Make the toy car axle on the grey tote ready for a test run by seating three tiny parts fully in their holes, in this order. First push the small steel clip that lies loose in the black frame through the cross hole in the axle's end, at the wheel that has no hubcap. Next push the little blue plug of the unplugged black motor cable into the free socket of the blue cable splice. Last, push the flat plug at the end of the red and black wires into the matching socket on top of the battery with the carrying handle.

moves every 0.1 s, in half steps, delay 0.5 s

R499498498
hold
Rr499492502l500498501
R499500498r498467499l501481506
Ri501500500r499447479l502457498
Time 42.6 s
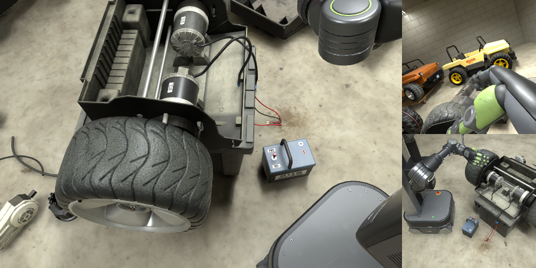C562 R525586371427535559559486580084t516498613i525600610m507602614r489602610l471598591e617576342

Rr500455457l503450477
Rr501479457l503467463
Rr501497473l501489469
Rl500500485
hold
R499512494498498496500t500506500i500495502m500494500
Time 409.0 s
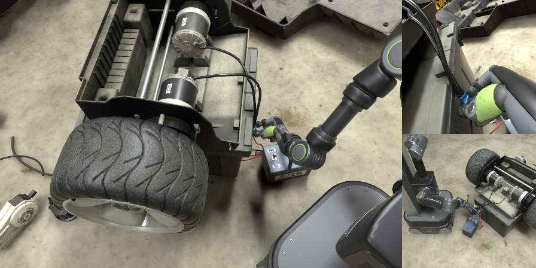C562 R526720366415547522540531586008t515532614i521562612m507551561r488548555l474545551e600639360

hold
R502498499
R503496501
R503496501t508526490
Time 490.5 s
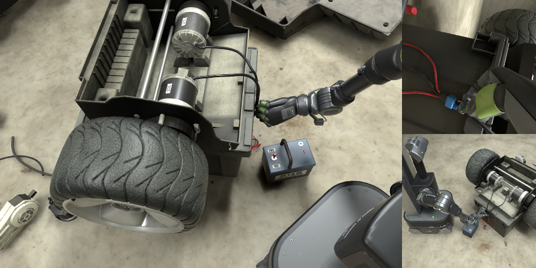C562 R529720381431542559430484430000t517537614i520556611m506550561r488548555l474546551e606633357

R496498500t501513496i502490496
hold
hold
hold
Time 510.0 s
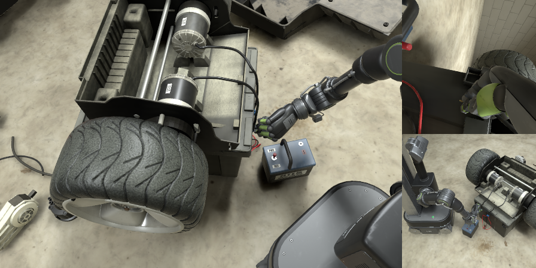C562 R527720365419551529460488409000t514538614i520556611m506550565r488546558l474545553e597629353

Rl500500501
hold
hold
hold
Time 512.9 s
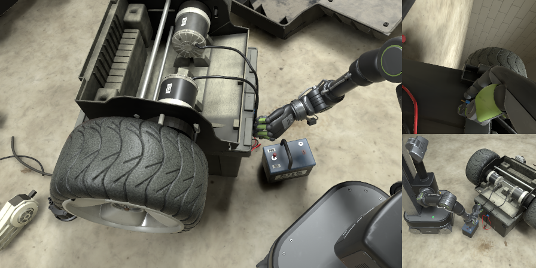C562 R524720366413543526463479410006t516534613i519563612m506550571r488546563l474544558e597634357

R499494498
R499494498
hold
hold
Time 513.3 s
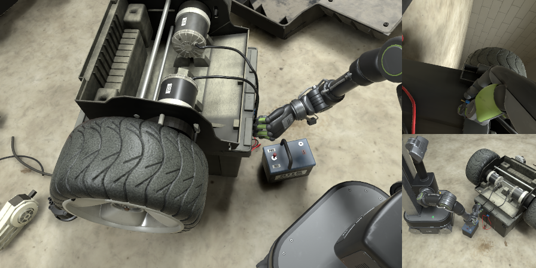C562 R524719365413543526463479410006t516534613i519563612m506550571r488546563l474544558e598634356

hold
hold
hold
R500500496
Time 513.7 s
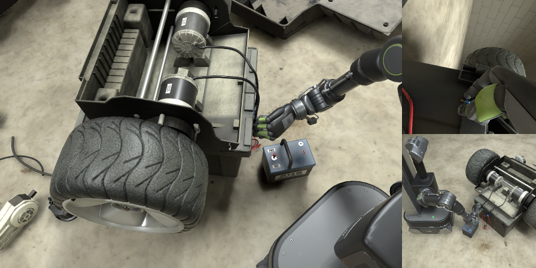C562 R524718365413543526463479410006t516534613i519563612m506550571r488546563l474544558e598633356

R500502491
R501504488
R501504488
R502502490
hold
R500498500
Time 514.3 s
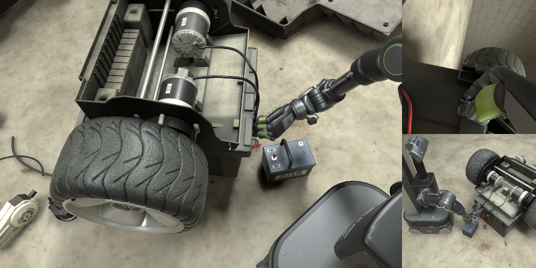C562 R524718365413543526463479410006t516534613i519563612m506550571r488546563l474544558e598633356

R499496507
R498496510
R499496512
R499496512
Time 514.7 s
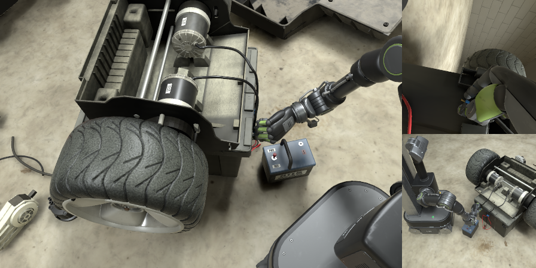C562 R525719363413543526463479410006t516534613i519563612m506550571r488546563l474544558e598633356

hold
hold
hold
hold
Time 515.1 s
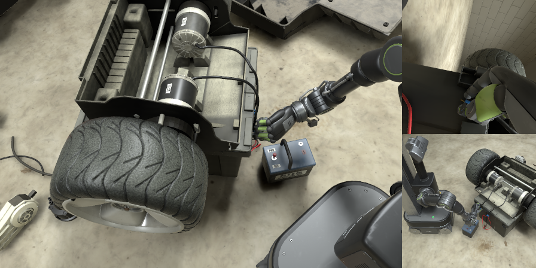C562 R525719364413542526463479410006t516534613i519563612m506550571r488546563l474544558e598633356

R500496500
R501494502
R501492502
R501492502
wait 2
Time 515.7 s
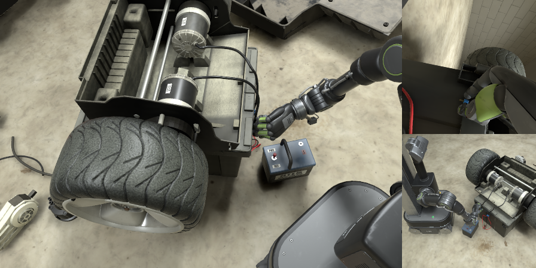C562 R524719365413543526463479410006t516534613i519563612m506550571r488546563l474544558e598633356

hold
R499500498t500504500i501494499
hold
R500500496t500504500i501495499
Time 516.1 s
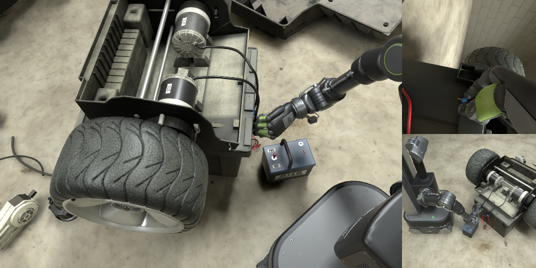C562 R525717366413543526463479410005t516535613i519563612m506550571r488546563l474544558e598632356

hold
Rt501508497i501493498m500500499r500500499l500500499
Rt502514494i502488496m500500497r500500498l501500498
Rt502517493i502485494
Rm500500497r500500498l501500498
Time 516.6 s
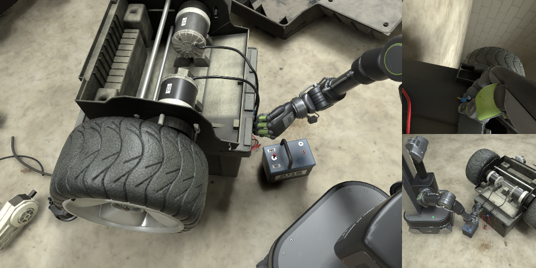C562 R525717366413542526463479410001t516537613i520559612m506550571r488546563l474544558e598632356

Rt502516494m500500497r500500498l500500498
Ri502486494r500500498l500500498
Rt503516494m500500497r500500498l500500498
R504498498t505524489i503478490r500500498l500500498
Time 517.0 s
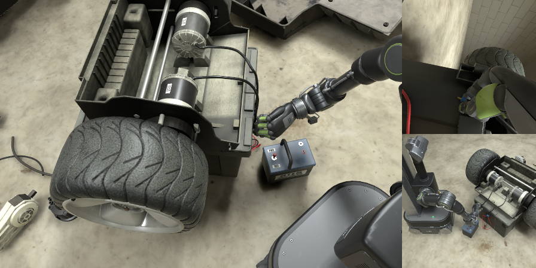C562 R525717365413543526463479410000t516539613i521557611m506550569r488546562l474544557e598632356

R510498497t506528486i500476487m500500498r500500498l500500498e513500503
R516498496t506528485i500475486m500500498r500500498
R524500495t508530486i504474485m500500498r500500498
R524500499500502500500m500500498l500501499
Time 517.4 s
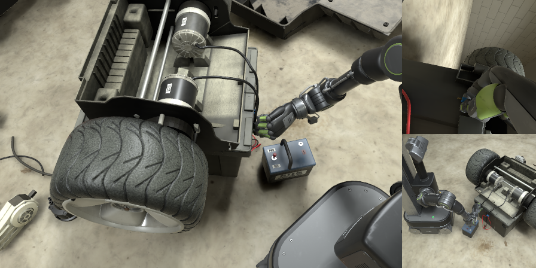C562 R525717365413543526463479410000t515541612i524556611m506550566r488546560l475544555e598632356

R517500507499506498500t509530486r500501499
R511500517497508499500
R505502524496510497500
R503502528496512497500
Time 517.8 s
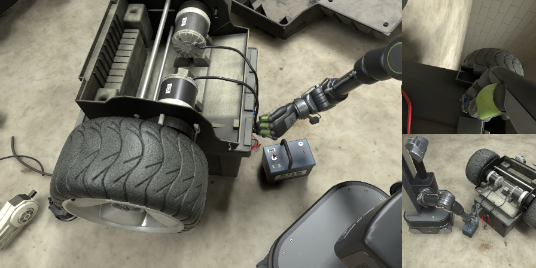C562 R527717365413542526463479410000t512542612i521555610m506550563r488546557l475544552e601632356

R500502527498514496500r499501499l500501499
R501502529499514498500
R501502529499512498500
R501500524496510497500
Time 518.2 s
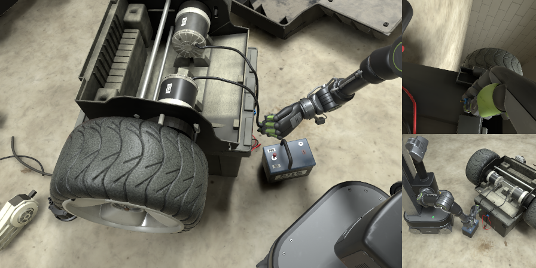C562 R530718367415543529459478412000t509544611i521555610m506550561r488547556l475545552e602632356

R501500520496510497500
R500500513499508498500
hold
hold
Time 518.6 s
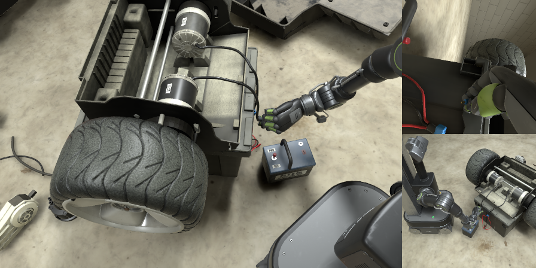C562 R531719373418545536451477416000t508544611i521554610m506550561r488548555l474545551e603632357

R500498500
hold
Rt512525488i504477487
R497500499t511521491i503481490
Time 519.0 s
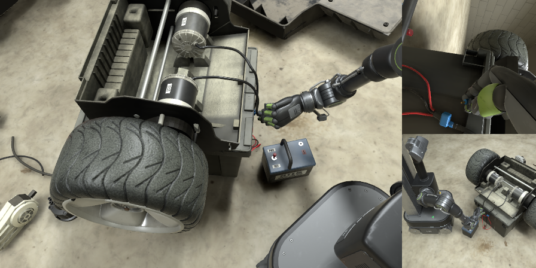C562 R531719377421547540446476419000t508545611i521554610m506550561r488548555l474546551e603632357

R494502501t511518493i503483492
R491504500t510516495i502485494
R491504500t510515495i502487494
R491504500t509515496
R493504499i502488495
R495502498t509515496i502488495
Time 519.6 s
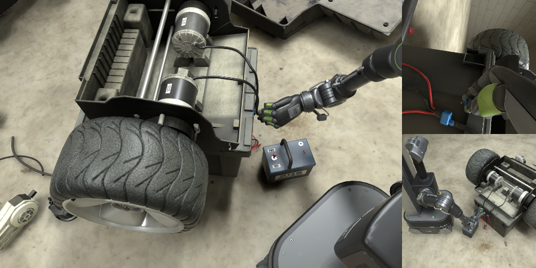C562 R531719377421547540445476420000t508544611i521554610m506550561r488548555l474546551e603633357

Ri502488495
hold
R500498500
hold
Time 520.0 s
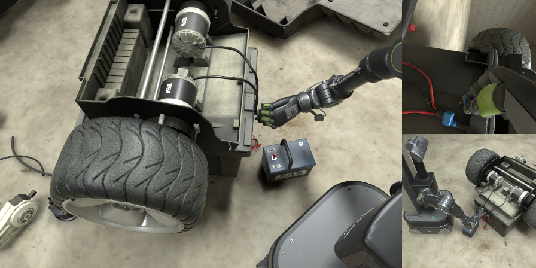C562 R529720377421547540445476420000t508542612i520554610m506550561r488548555l474546551e602634357

Rt508515496i498491496
hold
R500498496501496502500t507511498i496494498
R501500488504490503500t507507499i494498499m500500501r500500501l500500501
